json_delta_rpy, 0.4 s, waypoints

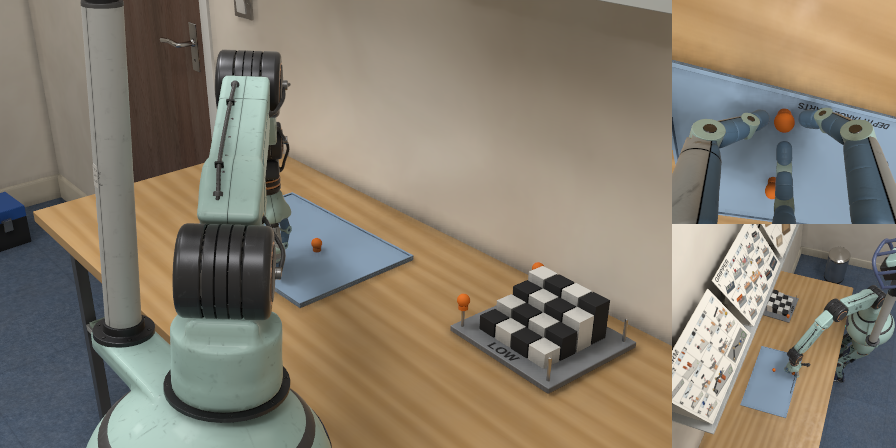R 368 507 45, -1 -1 -100, 25 97 -1, 35, tips 0 -26 147, 22 13 146, -22 13 146. Base. Camera -469 -856 897, 53 72 -44, 80 -60 -3

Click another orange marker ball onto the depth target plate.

{"arm": {"position": {"x": -0.2, "y": 0.2, "z": -18.8}, "rotation": {"roll": 0.1, "pitch": -0.1, "yaw": 0.0}, "thumb": {"thumb_x": 0.0, "thumb_y": 0.0, "thumb_z": -0.5}, "index": {"index_x": 0.2, "index_y": 0.2, "index_z": 0.1}, "middle": {"middle_x": -0.3, "middle_y": 0.2, "middle_z": 0.1}}, "base": {"forward": 0.0, "left": -0.4, "turn_left": 0.0}}
